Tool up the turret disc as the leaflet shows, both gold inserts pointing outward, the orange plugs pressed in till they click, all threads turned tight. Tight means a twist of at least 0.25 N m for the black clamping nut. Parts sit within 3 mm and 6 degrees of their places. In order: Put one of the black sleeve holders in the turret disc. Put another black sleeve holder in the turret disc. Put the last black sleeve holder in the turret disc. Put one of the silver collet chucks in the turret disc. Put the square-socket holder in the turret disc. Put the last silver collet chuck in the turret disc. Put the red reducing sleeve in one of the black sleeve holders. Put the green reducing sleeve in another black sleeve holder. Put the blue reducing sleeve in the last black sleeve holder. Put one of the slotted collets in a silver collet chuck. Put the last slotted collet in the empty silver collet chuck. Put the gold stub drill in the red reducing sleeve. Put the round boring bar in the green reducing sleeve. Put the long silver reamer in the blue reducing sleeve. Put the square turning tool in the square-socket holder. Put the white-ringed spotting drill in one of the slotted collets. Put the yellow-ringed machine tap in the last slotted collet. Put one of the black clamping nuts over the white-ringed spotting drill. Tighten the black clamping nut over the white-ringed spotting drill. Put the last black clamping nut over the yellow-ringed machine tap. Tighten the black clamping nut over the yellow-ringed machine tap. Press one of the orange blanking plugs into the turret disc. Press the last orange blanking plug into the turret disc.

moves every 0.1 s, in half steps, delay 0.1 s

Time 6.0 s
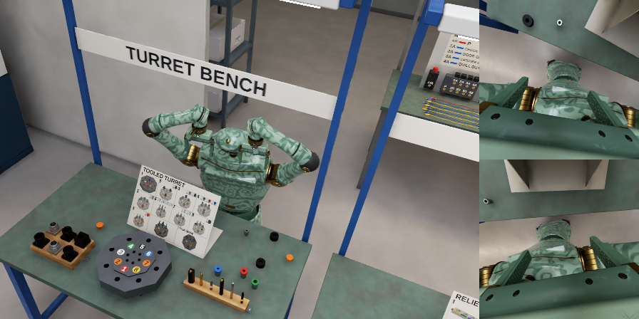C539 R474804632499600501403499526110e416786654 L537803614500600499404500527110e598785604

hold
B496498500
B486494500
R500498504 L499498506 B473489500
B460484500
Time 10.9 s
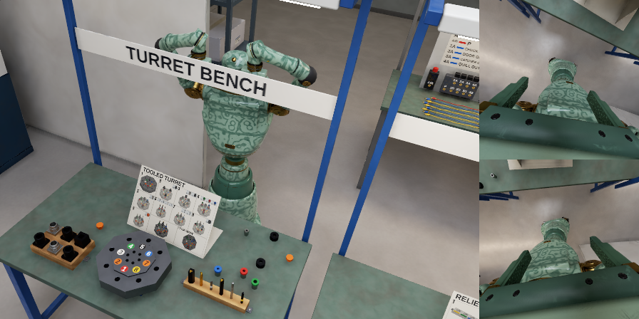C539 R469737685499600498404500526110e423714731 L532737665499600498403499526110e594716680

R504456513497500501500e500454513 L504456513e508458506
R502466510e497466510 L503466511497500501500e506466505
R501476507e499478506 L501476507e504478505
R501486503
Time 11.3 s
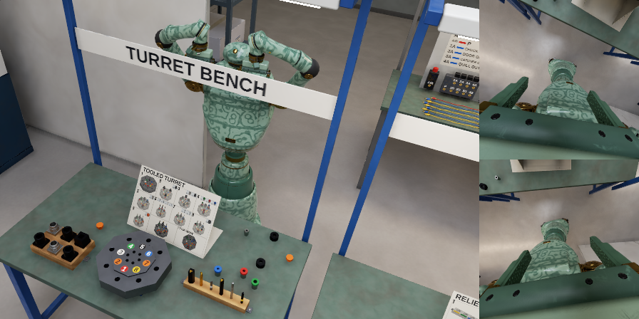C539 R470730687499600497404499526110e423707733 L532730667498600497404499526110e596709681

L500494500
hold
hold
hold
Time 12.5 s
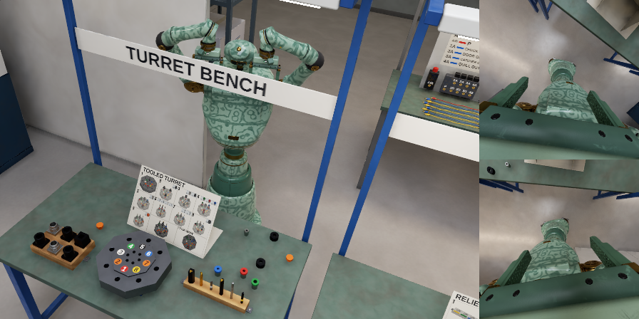C539 R482729685499600497400499506110e426706721 L547729679499600496400499506110e606708705

B490494542
B494497524
hold
hold
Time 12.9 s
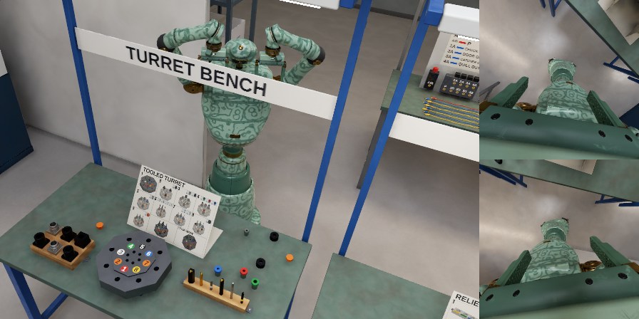C539 R486729686500600497400499498110e428706716 L551729685499600496400499497110e608709715

hold
hold
hold
hold
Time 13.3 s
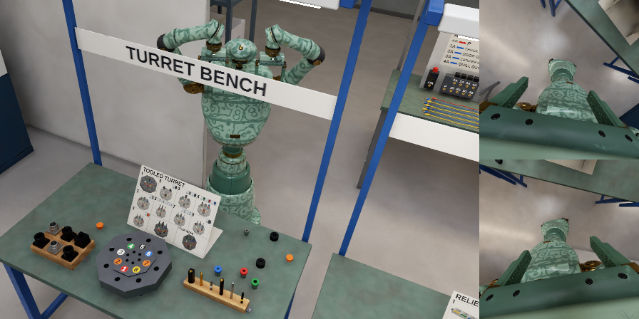C539 R486729685500600497400500498110e428707716 L551729684499600496400499498110e608708715

hold
hold
hold
L500502500501500503500
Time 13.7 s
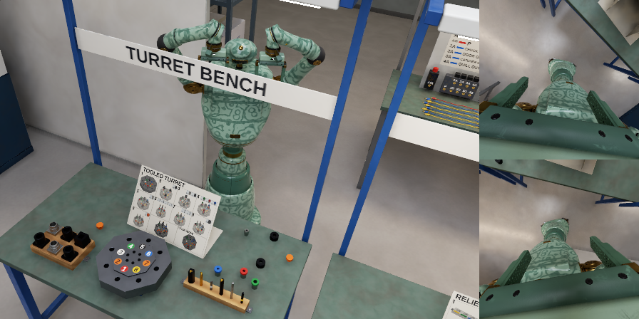C539 R486729685500600497400500498110e428707716 L551729684499600496400499498110e608708715

L498504499502500505500
L500508496503498508500e512508495
L498512495503498511500e516512495
L497514494505496516500e522518489
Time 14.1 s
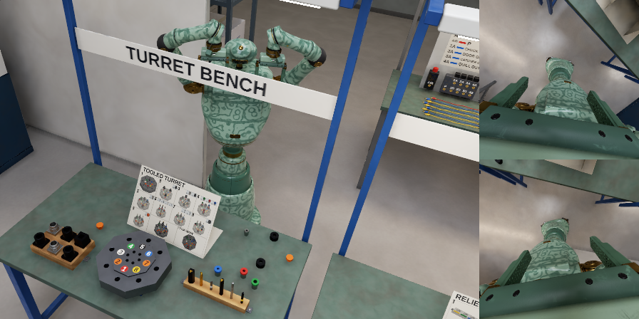C539 R486729685500600497400500498110e428707716 L551731683494600498400494497110e610710714

L492518494508494520500e526524484
L490518493509494525500e531528484
L485518494512492529500e535532484
L482516495516488535500e538538484
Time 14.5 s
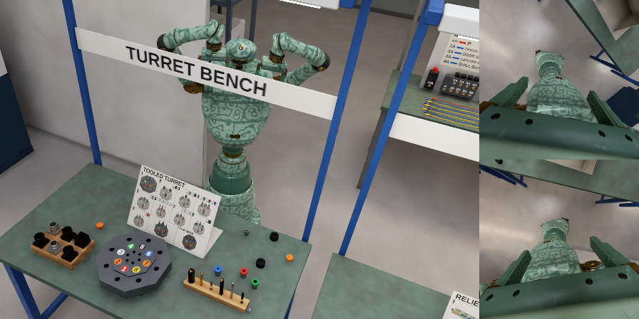C539 R486729685500600497400500498110e428706716 L549735682477597504403478491110e616716710

L478514500520482540500e543544486
L475508501524478544500e545550487
L471500503531474550500e548554489
L471488503538470553500e551560493
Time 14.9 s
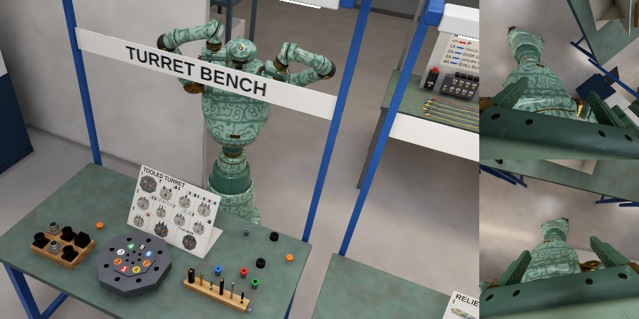C539 R486729685500600497400500498110e428707716 L543737681448584515417453472110e625726708

L474476502547466556500e553564498
L480464499557462559500
L488450494567458562500
L500440482576456562500
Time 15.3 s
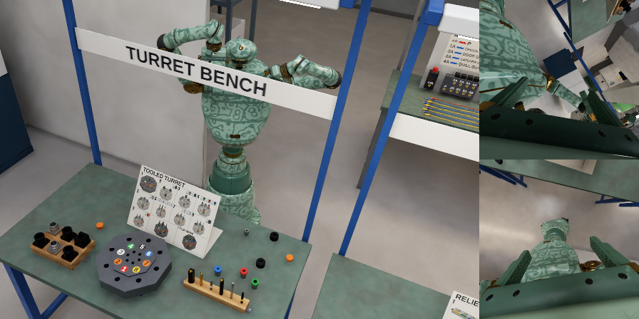C539 R486729685500600497400500498110e428707716 L539730681415548522452445432110e636739708

L516432470586456565500
L535432455597456566500
L555438438604458565500e547574540
L575450421612460567500e542574544
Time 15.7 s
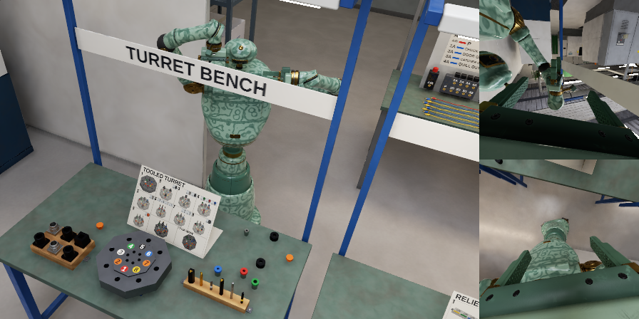C539 R486729685500600497400500498110e428707716 L545716672400494505495492400110e646753714

L593470408617462570500
L610496401621464572500
L622526399621466574500
L628556402621466576500
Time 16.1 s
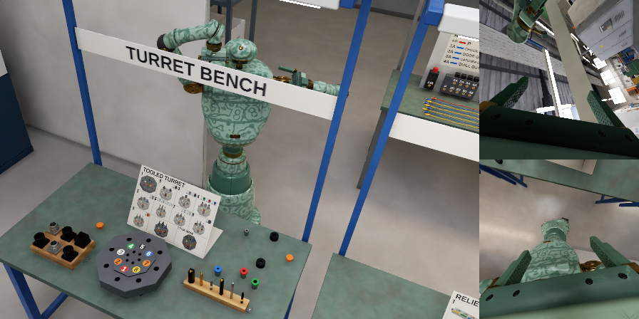C539 R486729685500600497400500498110e428707716 L566714652417461459501571430110e653764727

L629586412620466578500
L624608429614466575500
L620624447610462575500
L610630469602458573500
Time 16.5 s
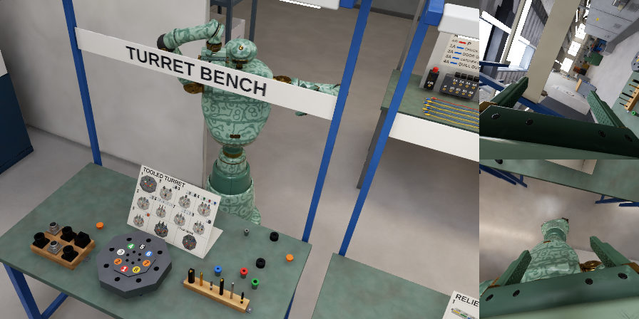C539 R486729685500600497400500498110e428707716 L592735636451479415461592500110e656770740

L599636491595456569500
L586634508588456566500
L574626523581454560500
L561616538576454553500
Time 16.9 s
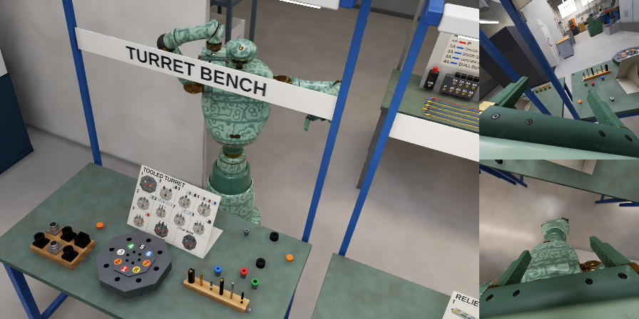C539 R486729685500600497400500498110e428707716 L610762636479522405419551529110e656770749

L552606552571454546500e500490518
Re496498498 L545594561565454540500e499488515
L537584567559454533500e496488512
L531576570556458527500
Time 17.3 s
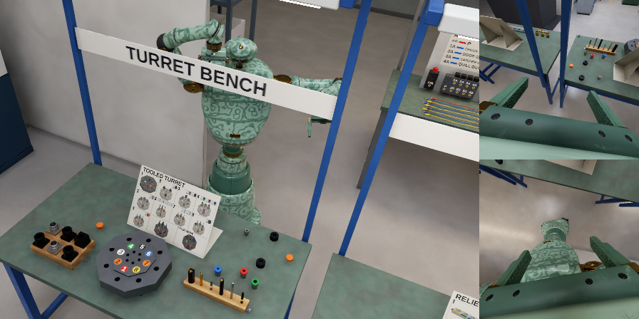C539 R486729685500600497400500498110e428706716 L620782648496560420402512514110e656768753

L525560569550462521500
L522548570544464516500
L519540568539468511500
L515530562534472509500
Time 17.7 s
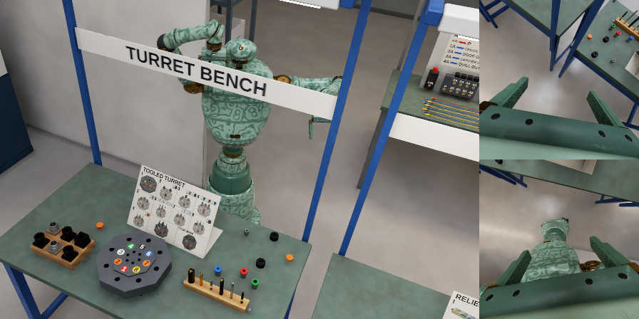C539 R486729685500600497400500498110e428706716 L625794662504582443401498490110e656766755

L513524557531476505500
L511518548526480502500
L510512541521484502500
L508508533517486502500
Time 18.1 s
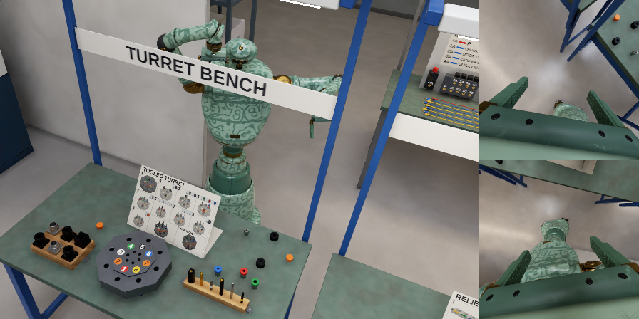C539 R486729685500600497400499498110e428707716 L628798672509591460403498474110e656765756

L506506523513490500500
L505504516509494500500
L503502508504496500500
hold
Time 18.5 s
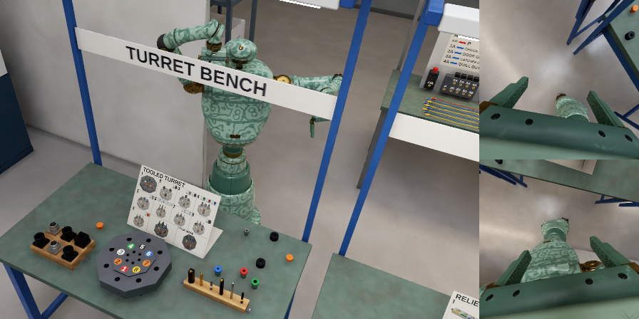C539 R486729685500600497400499498110e428707716 L629799676510594467405500469110e656764756

L499498502
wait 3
R502500501
R504502500501500498500
R507506499503502495500e496504498
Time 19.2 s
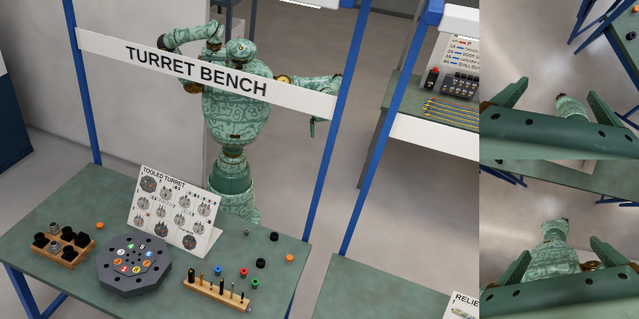C539 R486729685500600497400500498110e428707716 L629799676511594467405500469110e656764756

R512510499502504492500e495504497
R516510499504504488500e493506496
R521512502506506485500e491508491
R528514503507508481500e489510490
